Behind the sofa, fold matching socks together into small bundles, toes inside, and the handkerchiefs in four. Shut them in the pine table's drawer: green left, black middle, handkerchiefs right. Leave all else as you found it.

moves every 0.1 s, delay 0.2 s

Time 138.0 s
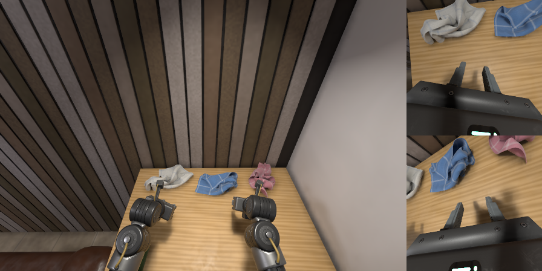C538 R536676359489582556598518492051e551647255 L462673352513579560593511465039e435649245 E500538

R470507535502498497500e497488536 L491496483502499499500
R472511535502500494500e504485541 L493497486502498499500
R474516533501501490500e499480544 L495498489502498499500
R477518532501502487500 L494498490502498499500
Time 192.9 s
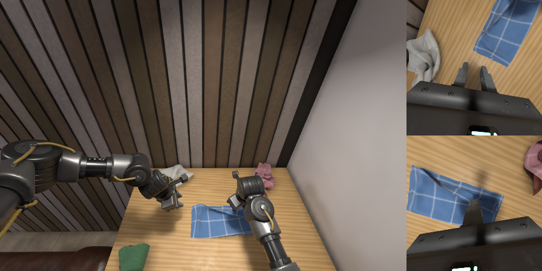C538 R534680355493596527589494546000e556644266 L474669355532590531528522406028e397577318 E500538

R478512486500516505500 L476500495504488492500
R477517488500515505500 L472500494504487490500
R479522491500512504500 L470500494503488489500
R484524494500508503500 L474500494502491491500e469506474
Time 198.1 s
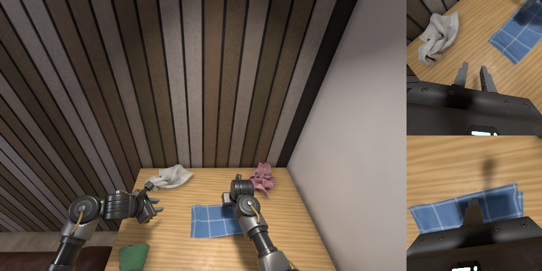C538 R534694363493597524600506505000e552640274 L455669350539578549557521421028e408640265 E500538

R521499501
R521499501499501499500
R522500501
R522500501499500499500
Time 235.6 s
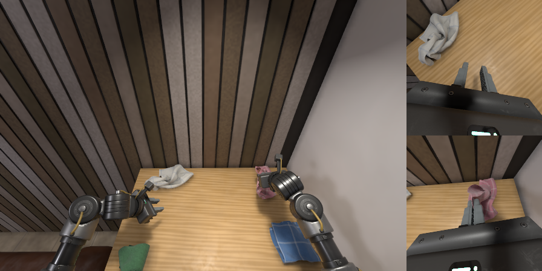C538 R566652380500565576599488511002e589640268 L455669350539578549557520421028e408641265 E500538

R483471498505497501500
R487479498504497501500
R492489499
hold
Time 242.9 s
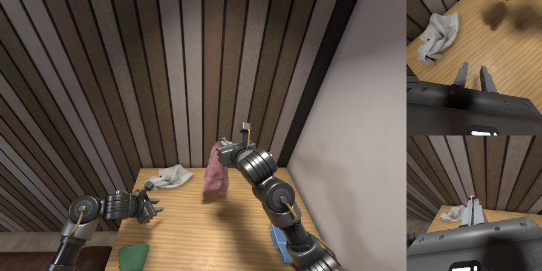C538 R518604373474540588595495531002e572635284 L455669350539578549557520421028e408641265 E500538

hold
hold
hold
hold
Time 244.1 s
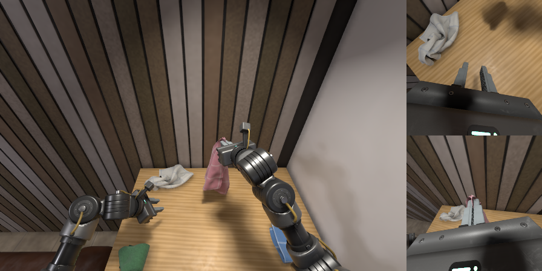C538 R518604373474540588595495531002e572635284 L455669350539578549557520421028e408641265 E500538

hold
hold
hold
hold
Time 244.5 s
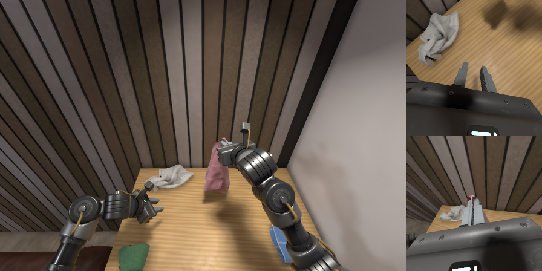C538 R518604373474540588595495531002e572635284 L455669350539578549557520421028e408641265 E500538

hold
hold
L504499499502497499503
L508497497504494497500
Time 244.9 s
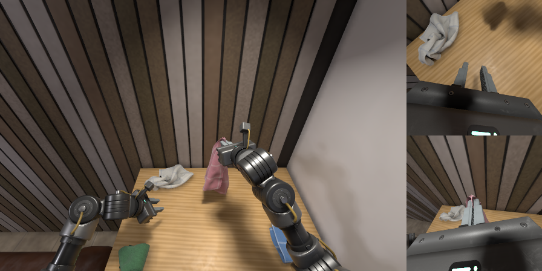C538 R518604373474540588595495531002e572635284 L455669350539578549557520421028e408641265 E500538

L514495495507490495500
L518492494509487494500
L520491494508485493500
L521490495506485492500
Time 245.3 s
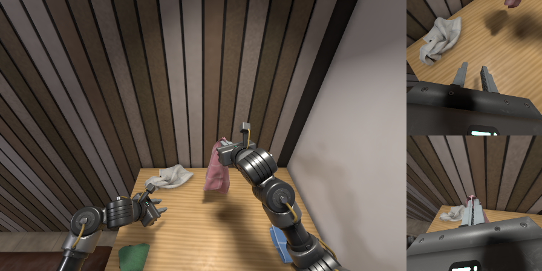C538 R518604373474540588595495531002e572635284 L460668349537572559568523430031e414646253 E500538

L521491498504485491500
L521491499502485491504
L521491500501484491500
L522490500500485491503
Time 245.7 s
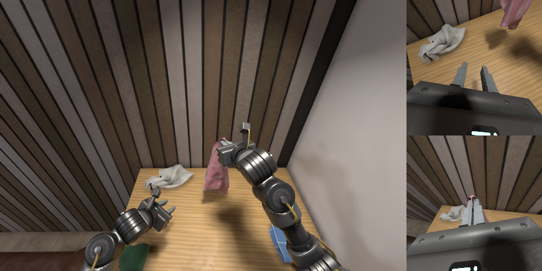C538 R518604373474540588595495531002e572635284 L469664348531564570583517447034e427649240 E500538

L521491499499486491500
L520491500499486491500
L516493500499488492500
L512495500498491495500
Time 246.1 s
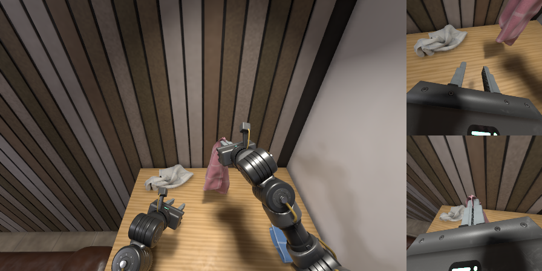C538 R518604373474540588595495531002e572635284 L477660348525561575593505465037e440650236 E500538

L507497500499495497500
L503499500
L500500500500500500500
hold
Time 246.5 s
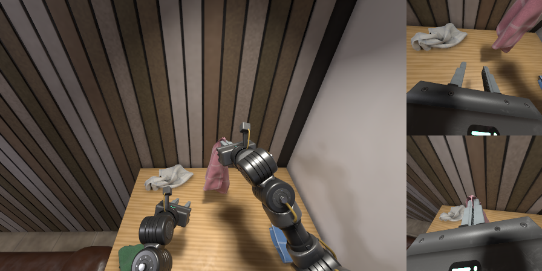C538 R518604373474540588595495531002e571635284 L480659348522561576596500473037e446649237 E500538

hold
L498499505501503499503
L497498510502507499504
L495497514503510498500e479501513
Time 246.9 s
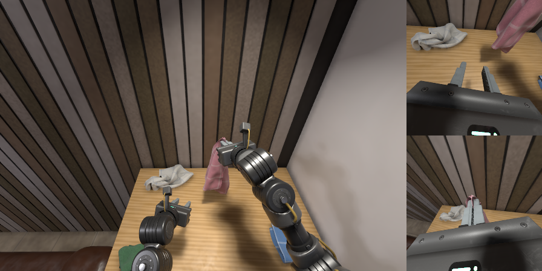C538 R518604373474540588595495531002e572635284 L480659349523561576596500471037e445649237 E500538

L494497516504513498500e470500522
L494497518505515497500e468498528
L496497519505516497504
L499497518506517497500
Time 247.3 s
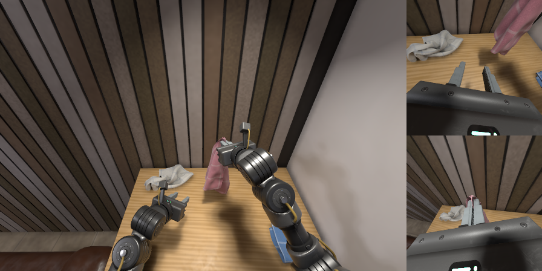C538 R518604373474540588595495531002e572635284 L478658355537556574590500456041e435649245 E500538

L500496518506517497500
L501496517506516497500
L503496518505516498503
L505497517503517498500
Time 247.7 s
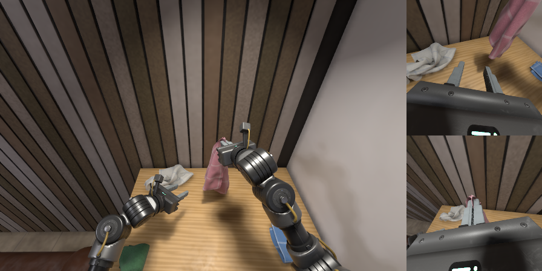C538 R518604373474540588595495531002e572635284 L478656362554548569578501437045e425647257 E500538

L507497516501518498500
L509497515501517498500
L510497514500517498500
L509497511500515498500
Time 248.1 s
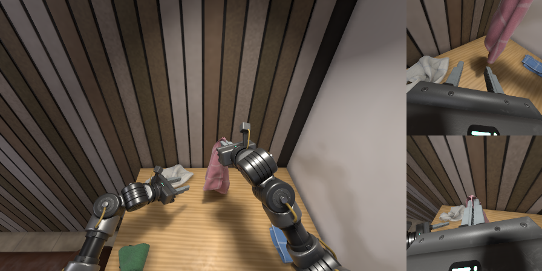C538 R518604373474540588595495531002e572635284 L481655369571544555561502421048e419640272 E500538

L507497509500511498503
L505499504500506499500
hold
hold
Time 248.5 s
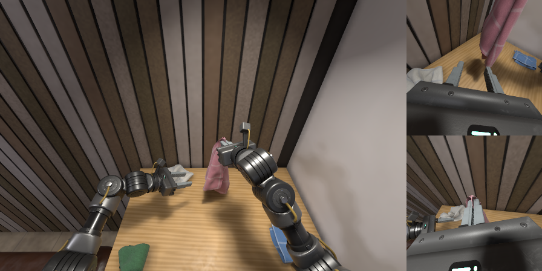C538 R518604373474540588595495531002e572635283 L484654373580542543548500412051e417634284 E500538

hold
hold
hold
hold
hold
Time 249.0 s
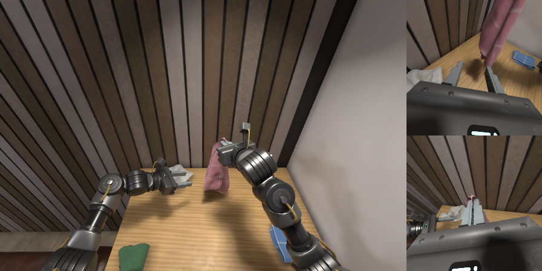C538 R518604373474540588595495531002e572635284 L484654373580543543547500412051e417633284 E500538

hold
L500499500
L501499500
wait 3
L504499503499502501497
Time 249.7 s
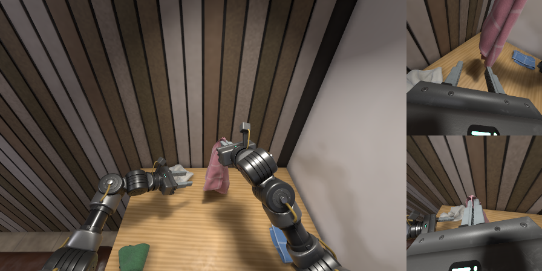C538 R518604373474540588595495531002e572635284 L484654373580543543547500412051e417633284 E500538

L508499507498504502492
L515498511498506503500
L520499513498508504496
L523500512498509505500
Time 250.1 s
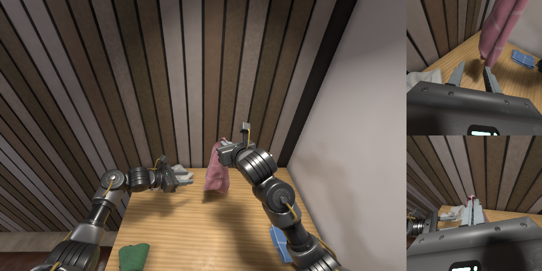C538 R518604373474540588595495531002e572635284 L488654375581545538543500410043e419630290 E500538

L523501511498509506500
L520502507498508505500
L514502504499505503500
L507502502499503502500
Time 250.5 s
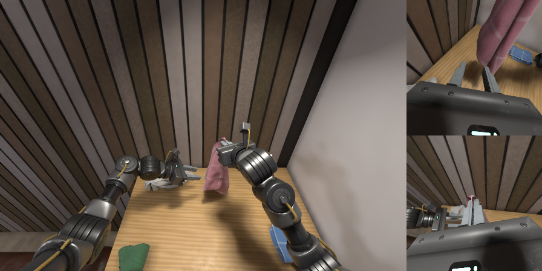C538 R518604373474540588595495531002e572635284 L496654380581551527532500405039e425619302 E500538

L502500500500501501497
L500499500
L500500499500500500497
hold
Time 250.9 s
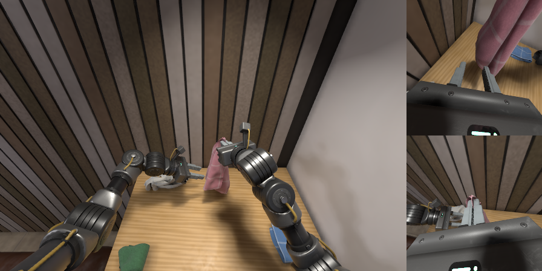C538 R518604373474540588595495531002e572635284 L498655380581553525529500404036e426617305 E500538

L500500500
hold
hold
hold
R500500500499501501500 L493499498500497499500
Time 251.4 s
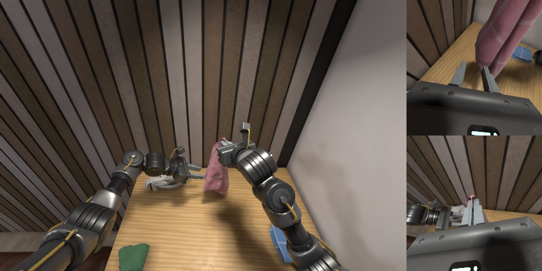C538 R518604373474540588595495531002e572635284 L498655380581553524529500404036e426617305 E500538

R500500500499501502500 L486498496501495499503
R500500500499502504500 L477498492502492498500
R499499499498503507500 L473496490502489496500
R500499499497504509500 L473498487502487495500
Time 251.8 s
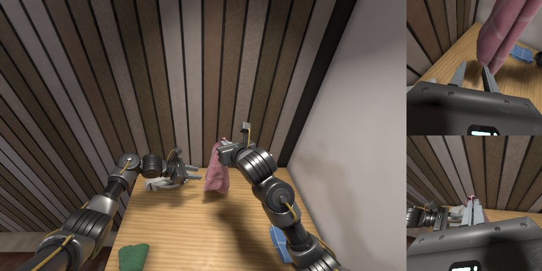C538 R518604373474540588596498530002e571635283 L493654379580551530535500406039e422622299 E500538

R499500499497505511500 L479499487501487495500
R500500500497506512500 L485500486501487497500e499526463
R502500500496506513500 L491500487500488498500
R501500500496506514500 L495501488500489499500
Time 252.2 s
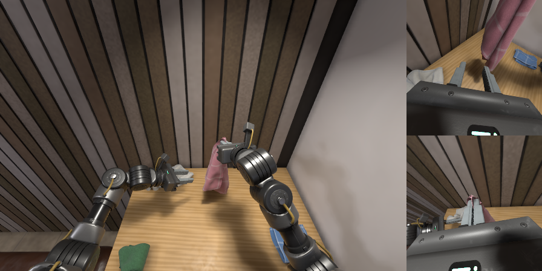C538 R518604373474540588596515522002e571635284 L484653373575546547553499415039e418633284 E500538

R500500499496506513500 L494501488500490499500
R500499500496506513500 L495502488500490500500
R500500500496506513500 L496502489500490501500
R500499500497507513500 L497502490500491502500
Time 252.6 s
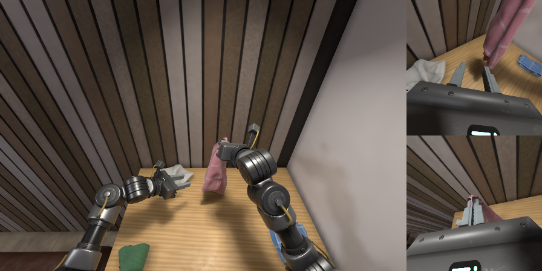C538 R518604373474541587594532514002e566637281 L482654369569546556563499423039e420640272 E500538

R501500500496507513500 L498502490500491502500
R501500500496506513500 L500502491499491502500
R500500500496505513500 L499502490499491502500
R499499500496506513500 L498501490499491501500
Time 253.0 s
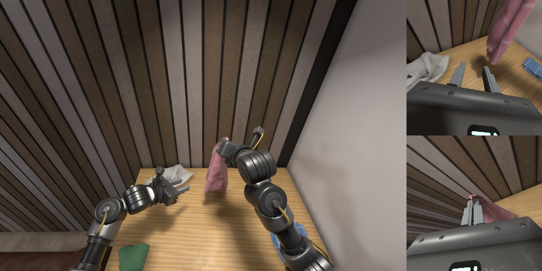C538 R518604373474541588587549503002e566637282 L481655365560548564573500432039e422644263 E500538

R499500500496506513500 L499502489498492501500
R501500500497507513500 L501502490498492501500
R502501500496506514500 L502502490498491501500
R502500500496506513500 L502502490498491500500
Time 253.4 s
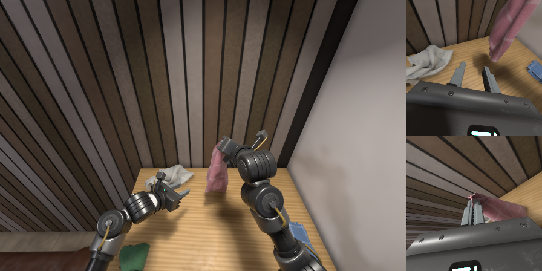C538 R518604373474540588576564493002e563637281 L480655361551551569580500441039e427647256 E500538

R499500499496506513500 L501501490498491500500
R500499500497507513500 L501501490499491501500
R500500501496506514500 L504502490499491501500
R501500500496506513500 L505502491499491501500
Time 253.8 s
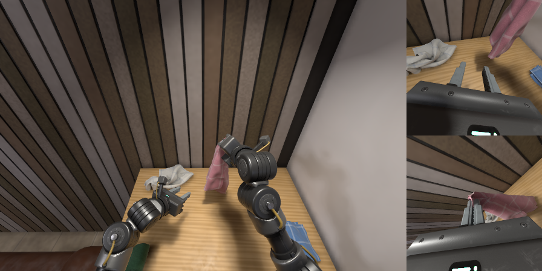C538 R518604373474540588562576483002e560638280 L481656357542553574587499451039e434649248 E500538

R500500500496506513500 L504502491498491501500
R501500500496506513500 L504502491498492502500
R499500500496506513500 L505502491498492502500
R500500500497505510500 L504502492498493501500e518499490
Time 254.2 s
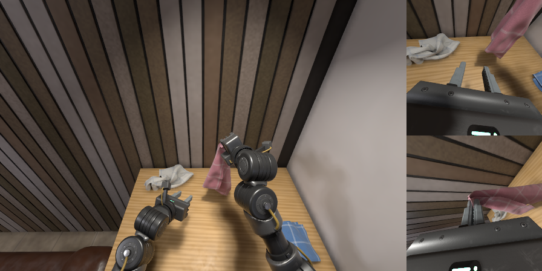C538 R518604373473540588545585474002e554638278 L482657353532555577592499462039e440650241 E500538

R501500500498504507500 L503502494499494501500
R501500500499502504500 L502501497
hold
R499500500
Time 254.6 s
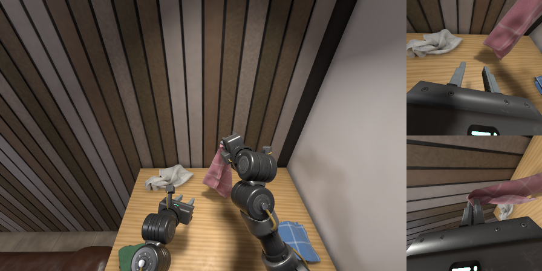C538 R518604373474540588534589469002e554638279 L484658350525557578595500469039e446649238 E500538

hold
L500500500
R501500500500500501500
hold
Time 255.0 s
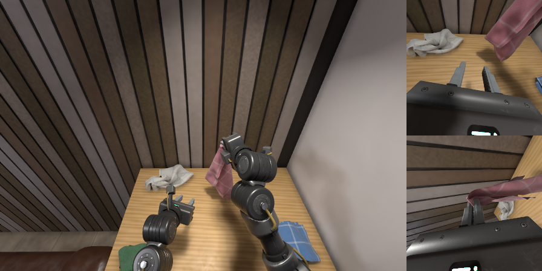C538 R518604373474540588534589469002e554638279 L484658350525557578595500469039e446649238 E500538

hold
hold
hold
R500500500
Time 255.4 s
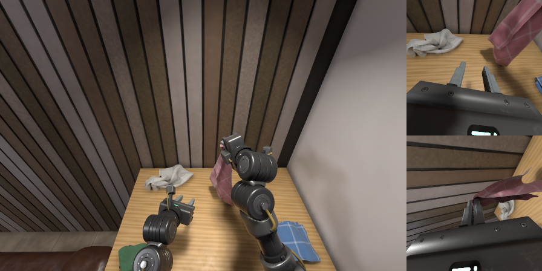C538 R518604373474540588533589469002e552638278 L484658350525557578595500469039e446649238 E500538

hold
hold
hold
hold
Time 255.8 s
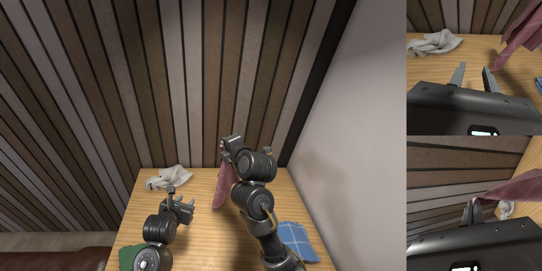C538 R518604373474540588533589469002e552638278 L484658350525557578595500469039e446649238 E500538

hold
hold
hold
hold
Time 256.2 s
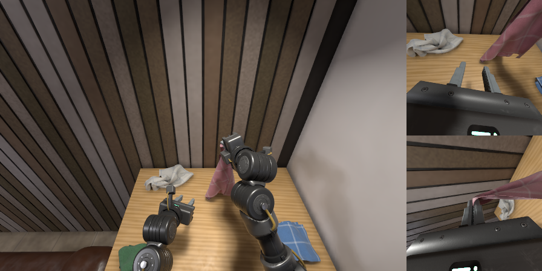C538 R518604373474540588533589469002e552638278 L484658350525557578595500469039e446649238 E500538

hold
hold
hold
hold
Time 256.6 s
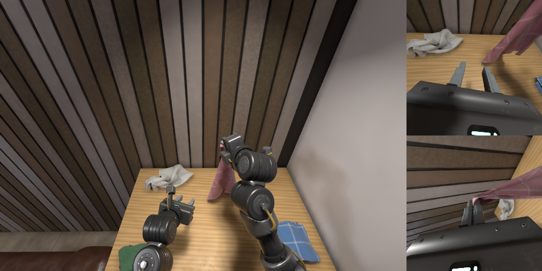C538 R518604373474540588533589469002e552638278 L484658350525557578595500469039e446649238 E500538

hold
hold
hold
hold
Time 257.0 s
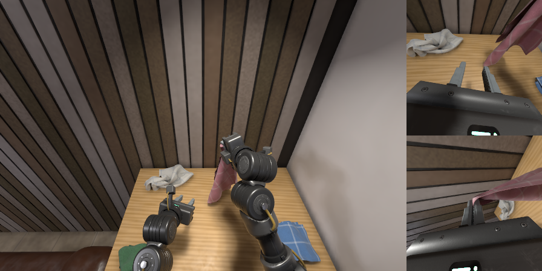C538 R518604373474540588533589469002e552638278 L484658350525557578595500469039e446649238 E500538

hold
hold
hold
hold
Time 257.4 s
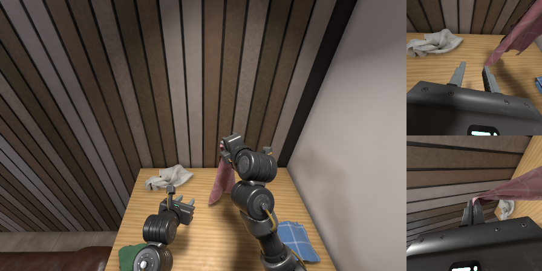C538 R518604373474540588533589469002e552638278 L484658350525557578595500469039e446649238 E500538

hold
hold
hold
hold
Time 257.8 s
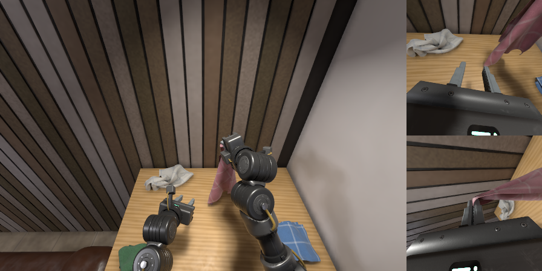C538 R518604373474540588533589469002e552638278 L484658350525557578595500469039e446649238 E500538

hold
hold
hold
hold
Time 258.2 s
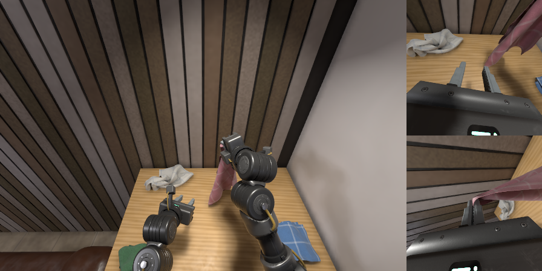C538 R518604373474540588533589469002e552638278 L484658350525557578595500469039e446649238 E500538

hold
hold
hold
hold
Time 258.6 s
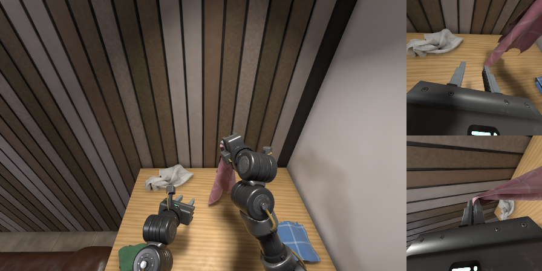C538 R518604373474540588533589469002e552638278 L484658350525557578595500469039e446649238 E500538

hold
hold
hold
hold
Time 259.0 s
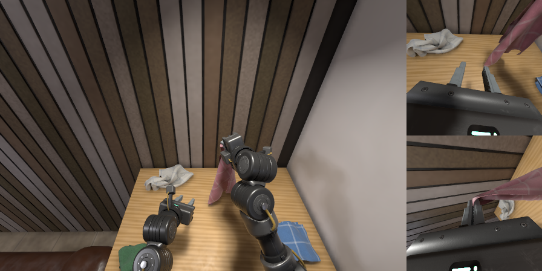C538 R518604373474540588533589469002e552638278 L484658350525557578595500469039e446649238 E500538

hold
hold
hold
hold
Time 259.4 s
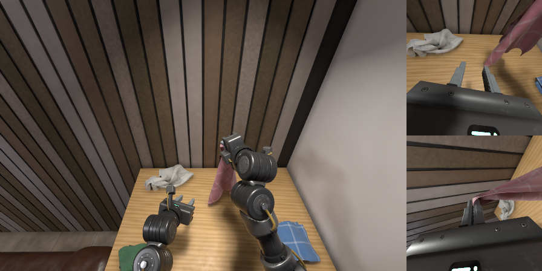C538 R518604373474540588533589469002e552638278 L484658350525557578595500469039e446649238 E500538

hold
hold
hold
hold
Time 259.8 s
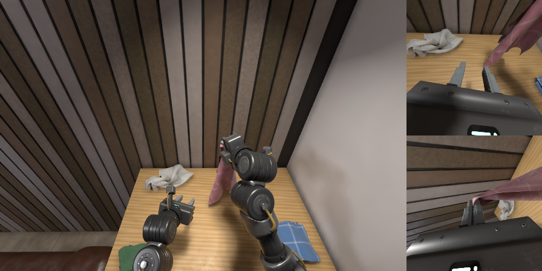C538 R518604373474540588533589469002e552638278 L484658350525557578595500469039e446649238 E500538

hold
hold
hold
hold
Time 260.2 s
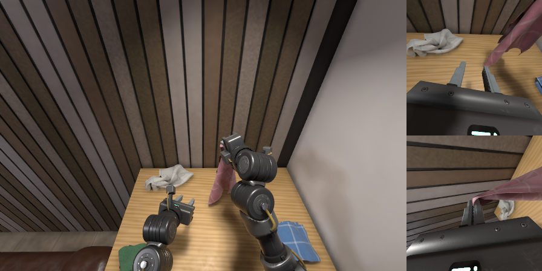C538 R518604373474540588533589469002e552638278 L484658350525557578595500469039e446649238 E500538

hold
hold
hold
hold
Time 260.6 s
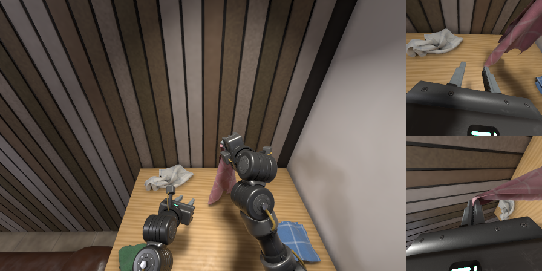C538 R518604373474540588533589469002e552638278 L484658350525557578595500469039e446649238 E500538

hold
hold
hold
hold
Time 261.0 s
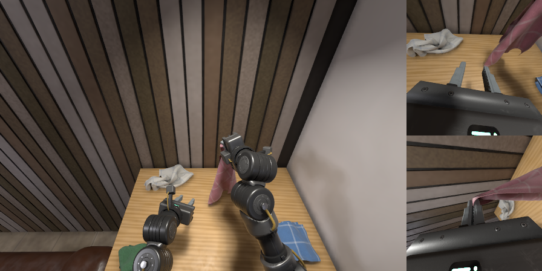C538 R518604373474540588533589469002e552638278 L484658350525557578595500469039e446649238 E500538

hold
hold
hold
hold
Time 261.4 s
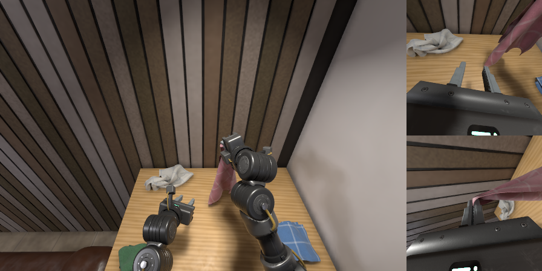C538 R518604373474540588533589469002e552638278 L484658350525557578595500469039e446649238 E500538

hold
hold
hold
hold
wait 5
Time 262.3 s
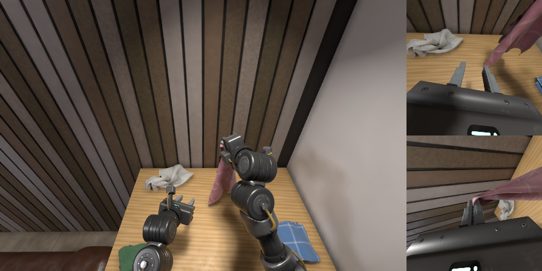C538 R518604373474540588533589469002e552638278 L484658350525557578595500469039e446649238 E500538

hold
hold
hold
L507500499500503500500
L515500498500508500500
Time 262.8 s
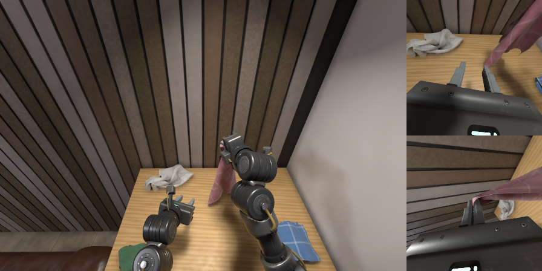C538 R518604373474540588533589469002e552638278 L484658350525557578595500469039e446649238 E500538

L524500497501513499500
L531500497502516499500
L537500498502517498500
L540500499503518498500
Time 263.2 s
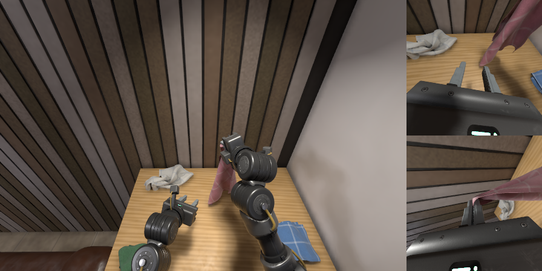C538 R518604373474540588533589469002e552638278 L491658350535556575591500458039e445649240 E500538

L540501502503517497500
L539502505503516497497
L537503510503514496500
L534503513503512497500
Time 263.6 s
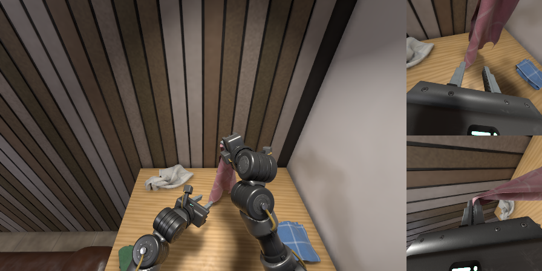C538 R518604373474540588533589469002e552638278 L507658350553552567578500438039e446648247 E500538

L528503513502509497500
L520502510501506498500
L510501506501503499500
hold
